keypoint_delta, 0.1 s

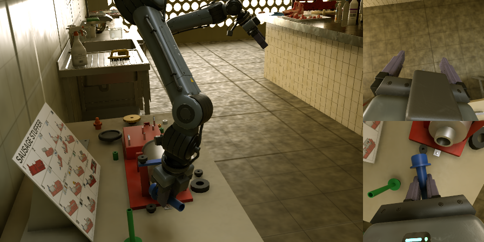R -59 544 830, -21 93 31, 77 -3 64, 20. L 357 296 1688, 64 77 2, -10 10 -99, 94. Base. Camera 643, -1 37 93, 100 4 0

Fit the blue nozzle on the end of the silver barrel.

R499510499515496523502496504 L500500500 B500500500
